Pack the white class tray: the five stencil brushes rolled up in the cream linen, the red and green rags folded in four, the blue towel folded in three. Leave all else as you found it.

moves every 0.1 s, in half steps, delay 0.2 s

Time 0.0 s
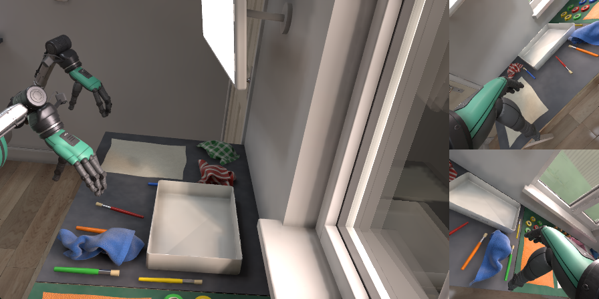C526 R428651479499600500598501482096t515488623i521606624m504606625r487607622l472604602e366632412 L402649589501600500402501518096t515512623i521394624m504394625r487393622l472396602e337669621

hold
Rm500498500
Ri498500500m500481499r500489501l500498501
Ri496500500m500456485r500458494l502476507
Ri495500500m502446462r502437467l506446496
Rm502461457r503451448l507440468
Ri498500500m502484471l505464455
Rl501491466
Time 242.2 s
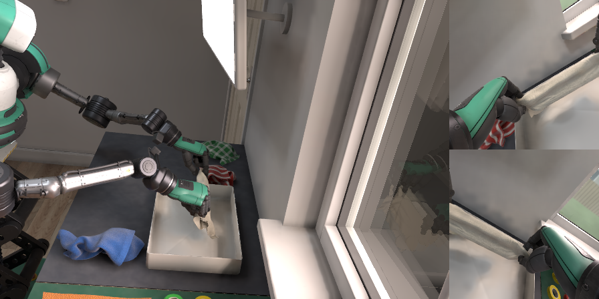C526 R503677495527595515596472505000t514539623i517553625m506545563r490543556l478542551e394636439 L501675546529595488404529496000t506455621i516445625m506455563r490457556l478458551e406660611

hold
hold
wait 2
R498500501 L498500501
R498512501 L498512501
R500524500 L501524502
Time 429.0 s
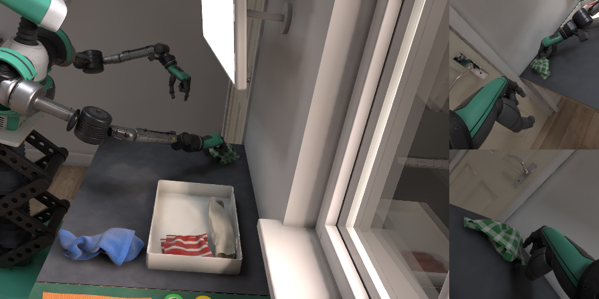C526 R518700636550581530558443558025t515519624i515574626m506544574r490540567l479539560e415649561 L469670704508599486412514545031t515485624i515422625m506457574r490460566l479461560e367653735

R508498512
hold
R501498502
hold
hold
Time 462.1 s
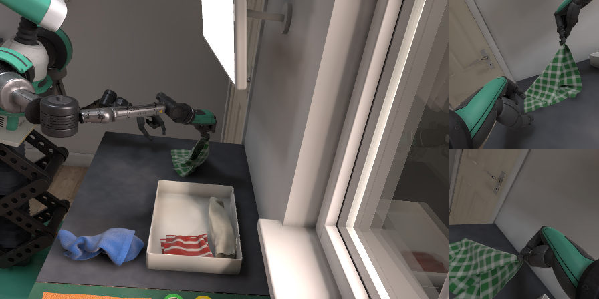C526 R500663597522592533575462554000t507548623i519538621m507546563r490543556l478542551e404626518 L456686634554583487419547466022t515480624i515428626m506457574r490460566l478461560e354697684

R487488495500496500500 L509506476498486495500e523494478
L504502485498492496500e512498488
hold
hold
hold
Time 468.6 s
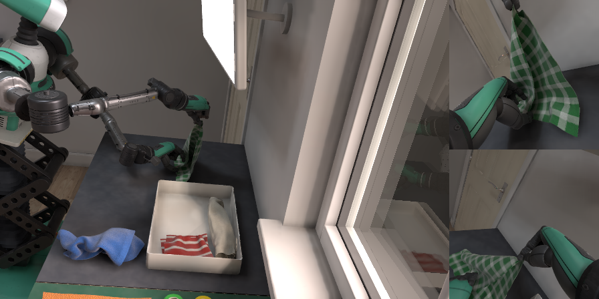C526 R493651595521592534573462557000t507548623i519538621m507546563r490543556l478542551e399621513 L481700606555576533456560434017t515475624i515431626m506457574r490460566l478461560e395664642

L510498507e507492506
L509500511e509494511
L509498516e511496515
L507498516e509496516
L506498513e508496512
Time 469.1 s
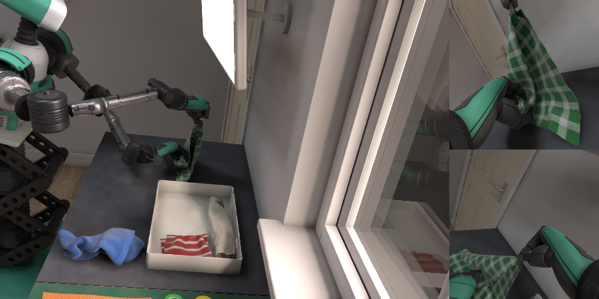C526 R493652595521592534573462557000t507548623i519538621m507546563r490543556l478542551e399621513 L484700607557576531455560434017t515475624i515431626m506457574r490460566l478461560e397663644

hold
L501500502
hold
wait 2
L501500502494502507500e510496517
L502502505486506513500i500501500
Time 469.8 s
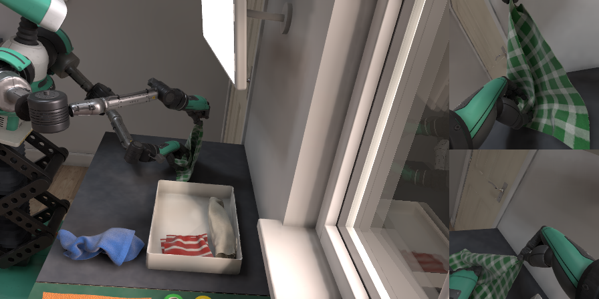C526 R493651595521592534573462557000t507548623i519538621m507546563r490543556l478542551e399621513 L486700610557576531455560434017t515475624i515431626m506457574r490460566l478461560e399662647

L503502507481508517500e522490543
L503502507480508520500t500499500i500502500e521482541
L502500505483506516500i500501500e518482534
L502502504486504513500t500498500i500503500e516486526
L501502502490502511500t500496499i500505499
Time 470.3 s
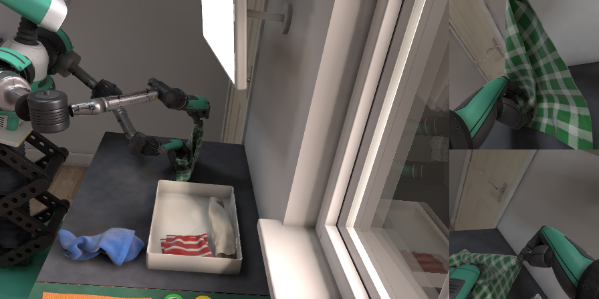C526 R493651595521592534573462557000t507548623i519538621m507546563r490543556l478542551e399621513 L486700610548586518445546430016t515475624i515431626m506457574r490460566l478461560e403660655

L501502502493500508500t500490498i501511497m500500497r500499498l501500498e509490509
Lt501484496i502516495r500500497
L498500501498500501500t501486496i502513496m500500497r500500497l501500497e506490504
Lt501491497i501508497m500500497r500500497
L500498500t501492498i501507498m500500497r500500497l501500497
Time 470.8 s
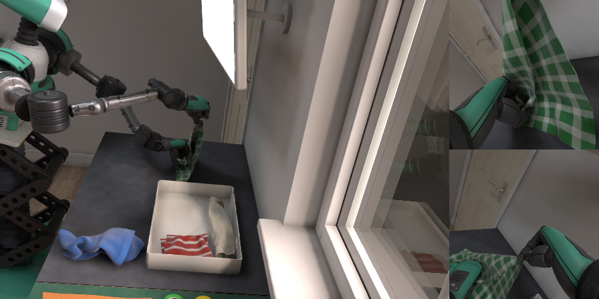C526 R493652595521592534573462557000t507548623i519538621m507546563r490543556l478542551e399622513 L486701610542590510441535427000t516465622i517443623m506457572r490460564l479461558e405657659

Lm500500497r500500497
L499500498t501491498i501508498m500500497r500500497l500500498
Lt500490497i501510497m500500497r500499497l500500498
L497500499m500500497l500500498
L497500497t501489496i502511496m500500497r500499498l500499498
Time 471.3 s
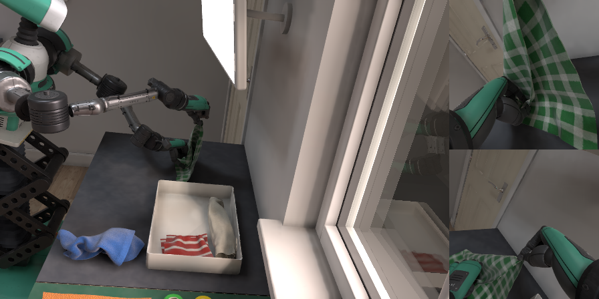C526 R493651595521592534573462557000t507548623i519538621m507546563r490543556l478542551e399622513 L486701610541591509441535427000t516461622i517446623m506457568r490460560l479461554e406656659

Lt501488496m500499498
Lm500499498r499499499l500499499
Li502511496l500499499
Lr499499499
Lt501487495i502512495r500499499l500499499
Lr500499499
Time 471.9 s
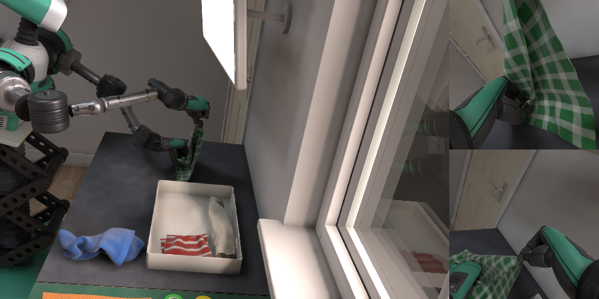C526 R493651595521592534573462557000t507548623i519538621m507546563r490543556l478542551e399622513 L485701610541591509441535427000t516462623i517447624m507455563r490458557l478459551e406656659

hold
Lr500499500
hold
hold
hold
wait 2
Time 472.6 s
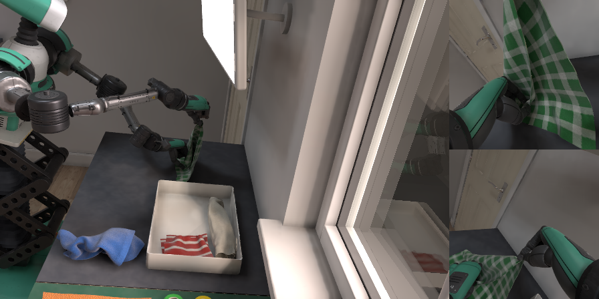C526 R493651595521592534573462557000t507548623i519538621m507546563r490543556l478542551e399622513 L486701610541591509441535427000t516462623i517447624m507455563r490457556l478458551e406656659

hold
hold
hold
hold
hold
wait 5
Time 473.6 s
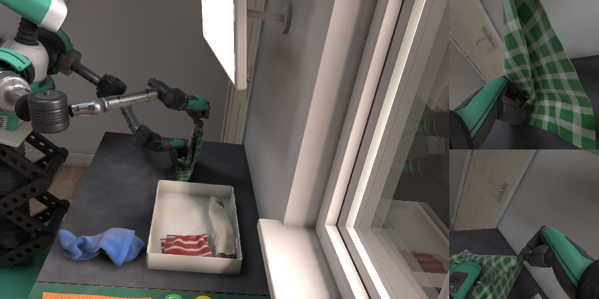C526 R493651595521592534573462557000t507548623i519538621m507546563r490543556l478542551e399622513 L486701610541591509441535427000t516462623i517447624m507455563r490457556l478458551e406656659

hold
hold
hold
hold
hold
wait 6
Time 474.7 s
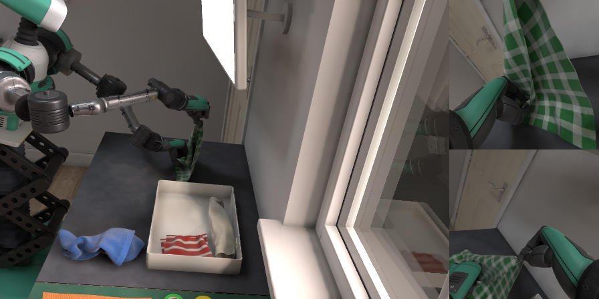C526 R493651595521592534573462557000t507548623i519538621m507546563r490543556l478542551e399622513 L486701610541591509441535427000t516462623i517447624m507455563r490457556l478458551e406656659

hold
hold
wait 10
L498498501
R500496500500502500500 L498490505500502500500
R500494500 L497484508500506500500e509488524
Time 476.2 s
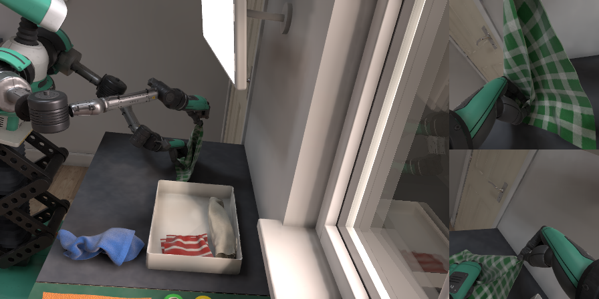C526 R493651595521592534573462557000t507548623i519538621m507546563r490543556l478542551e399622513 L485701610541591509441535427000t516462623i517447624m507455563r490457556l478458551e406656659

R498492501500504500500 L495480513500508500500
R498492501500506500500 L494478516498508501500
R498492501500506500500 L494476520499510503500
R496490500500508500500 L494474525501512502500
R493490499499510503500 L494472531500516500500
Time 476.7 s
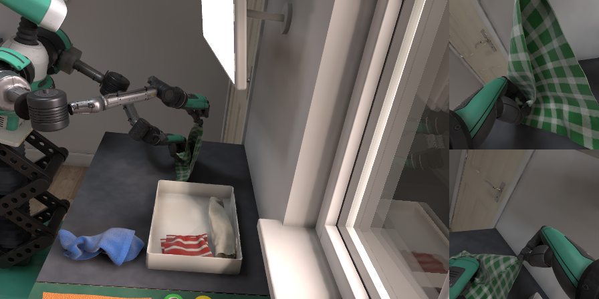C526 R493650595522592533575462554000t507548623i519538621m507546563r490543556l478542551e399620512 L484697613542591506436534431000t516462623i517447624m507455563r490457556l478458551e407655666

R493488499499510503500 L492470536500520500500
R493486499499510503500 L492468541500520500500
R490488498499512503500 L493468543500522500500
R490488498499512503500 L493466543500522500500e491478577
R489488501500512504500 L492462541498522501500
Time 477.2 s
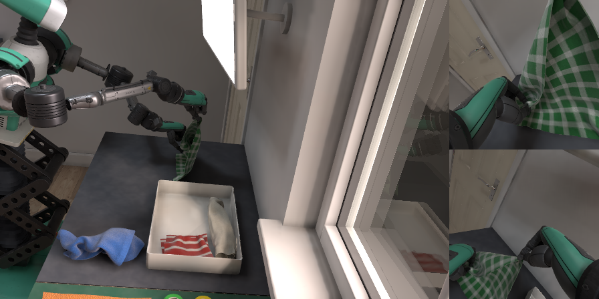C526 R492647594523592530581464547000t507548623i519538621m507546563r490543556l478542551e398618512 L483689622542591500426534443000t516462623i517447624m507455563r490457556l478458551e408653683

R489486501500514504500 L494458540499522503500
R489486501500514504500 L496454539501522502500
R487486501502514504500 L496446539501520502500
R487484501502514504500 L497442541502520504500
R487484501500514504500 L498440538502522504500e478462554
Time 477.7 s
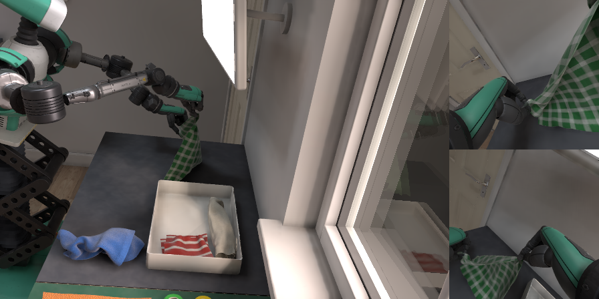C526 R489644594523593527587468536000t507548623i519538621m507546563r490543556l478542551e397615511 L481678632541591491415534459000t516462623i517447624m507455563r490457556l478458551e404647703

R488484503500514504500 L499438536500520504500
R486482504502514504500e496482500 L499436531500518504500
R487482501502514504500 L499436527502518504500
R489482501502514504500 L499434522502516504500
R488482503502512504500 L499436518500514504500
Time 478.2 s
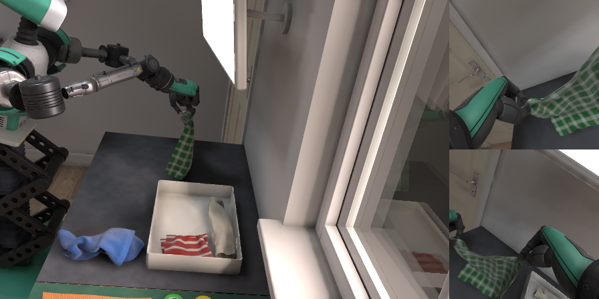C526 R486640594524594525593470523000t507548623i519538621m507546563r490543556l478542551e396612511 L480661642535592485408531476000t516462623i517447624m507455563r490457556l478458551e398638716

R488480503501512502500 L502432514500514504500
R490480502499512503500 L502430514500512504500e496466511
R491480504500512504500 L501432513500512504500
R491482504502512504500 L501436511500512504500
R491482504501510502500 L501444511501510502500
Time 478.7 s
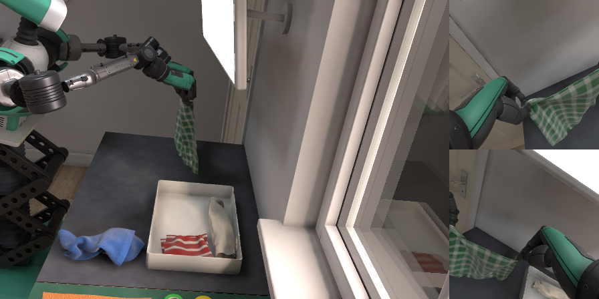C526 R483635595524594523596473512000t507548623i519538621m507546563r490543556l478542551e396609512 L480643646530594482405528489000t516462623i517447624m507455563r490457556l478458551e396630720

R493486503501508502500 L499454507501506502500
L500474504501504502500
hold
R499500498 L500500500
hold
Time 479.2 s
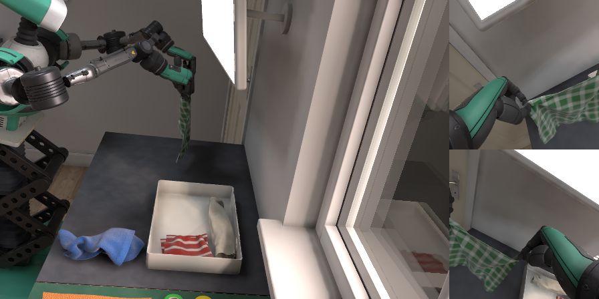C526 R481632596524594522597474505000t507549623i519538621m507546563r490543556l478542551e397606514 L480632648526595481403526496000t516462623i517447624m507455563r490457556l478458551e396625721

hold
hold
hold
hold
hold
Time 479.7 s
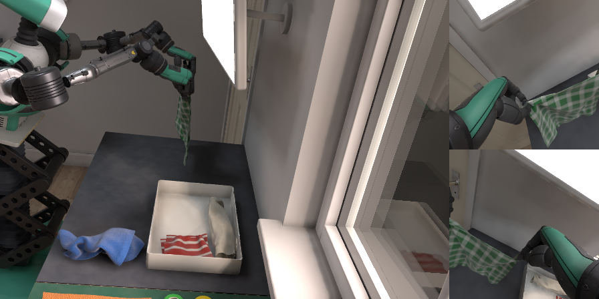C526 R481632595524595522597474505000t507549623i519538621m507546563r490543556l478542551e397607514 L480632648526595481403526496000t516462623i517447624m507455563r490457556l478458551e396625721

hold
hold
hold
hold
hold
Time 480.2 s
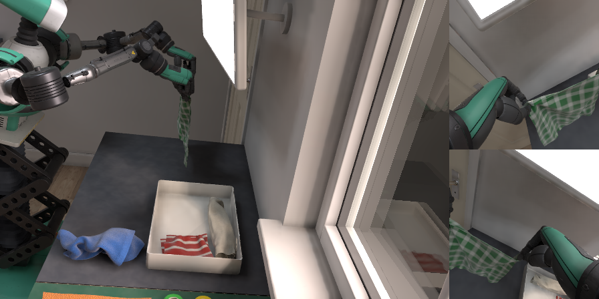C526 R481632595524595522597474505000t507549623i519538621m507546563r490543556l478542551e397607514 L480632648526595481403526496000t516462623i517447624m507455563r490457556l478458551e396625721

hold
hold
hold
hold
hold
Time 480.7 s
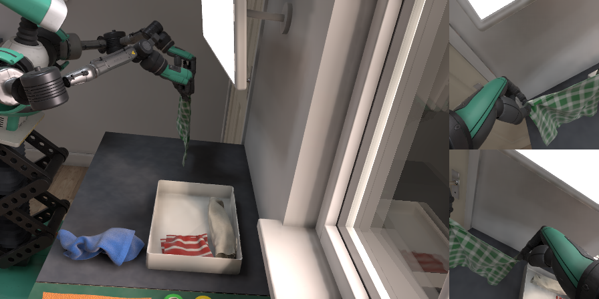C526 R481632595524595522597474505000t507549623i519538621m507546563r490543556l478542551e397607514 L480632648526595481403526496000t516462623i517447624m507455563r490457556l478458551e396625721

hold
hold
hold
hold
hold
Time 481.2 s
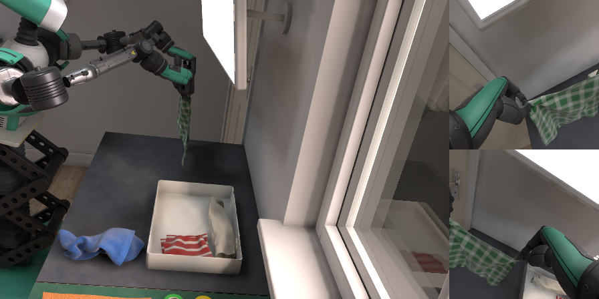C526 R481632595524595522597474505000t507549623i519538621m507546563r490543556l478542551e397607514 L480632648526595481403526496000t516462623i517447624m507455563r490457556l478458551e396625721

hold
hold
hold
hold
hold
